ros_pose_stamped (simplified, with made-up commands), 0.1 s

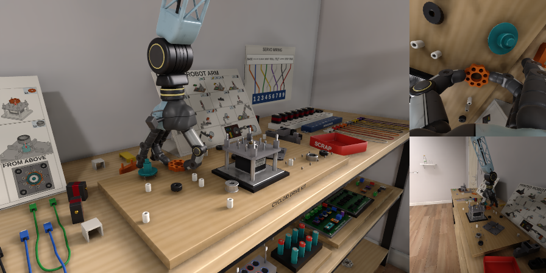R 632 449 30, 0 -1 -100, 88 47 -1, 47, tips 0 -37 160, 30 101 174, 0 33 162, -30 102 174. Camera 73 726 293, 80 -53 -29, -55 -83 -1
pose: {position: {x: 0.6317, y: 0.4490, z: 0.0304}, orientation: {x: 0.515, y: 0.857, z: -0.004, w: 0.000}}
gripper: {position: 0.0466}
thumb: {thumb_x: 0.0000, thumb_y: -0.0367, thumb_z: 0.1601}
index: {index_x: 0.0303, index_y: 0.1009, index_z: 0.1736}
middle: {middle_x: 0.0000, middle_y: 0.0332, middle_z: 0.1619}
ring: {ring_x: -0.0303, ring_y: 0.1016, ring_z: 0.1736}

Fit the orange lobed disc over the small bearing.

pose: {position: {x: 0.6309, y: 0.4488, z: 0.0341}, orientation: {x: 0.515, y: 0.857, z: -0.003, w: 0.001}}
gripper: {position: 0.0314}
thumb: {thumb_x: 0.0000, thumb_y: -0.0319, thumb_z: 0.1596}
index: {index_x: 0.0303, index_y: 0.1004, index_z: 0.1739}
middle: {middle_x: 0.0000, middle_y: 0.0258, middle_z: 0.1596}
ring: {ring_x: -0.0303, ring_y: 0.1018, ring_z: 0.1729}
